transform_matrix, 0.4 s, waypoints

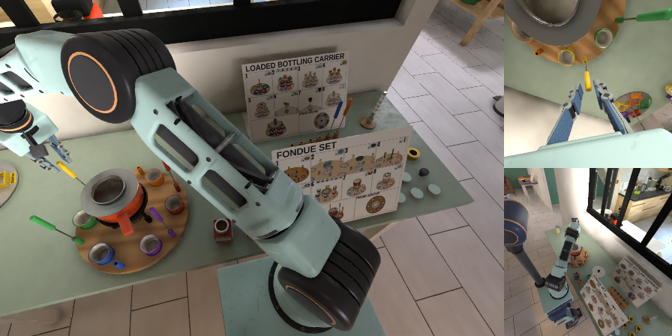R 484 552 224, 17 19 -97, -73 68 0, 28. Base. Camera -10 119 750, 55 -13 -83, -23 -97 0
matrix: -0.657 -0.735 0.169 0.484 -0.711 0.678 0.188 0.552 -0.253 0.004 -0.968 0.224; gripper: 0.028
base: 0.000 0.000 0.000

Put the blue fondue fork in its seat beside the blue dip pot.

matrix: -0.681 -0.711 0.175 0.486 -0.687 0.703 0.182 0.530 -0.252 0.004 -0.968 0.281
